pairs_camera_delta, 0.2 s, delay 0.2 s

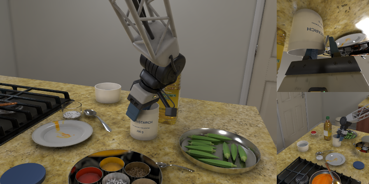R -5 64 742, -37 77 52, -61 22 -76, 36. Camera 376, 4 -95 -30

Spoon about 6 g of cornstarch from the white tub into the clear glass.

position x=-3 y=-27 z=-6 rotation rx=-0.1 ry=+0.5 rz=+0.2
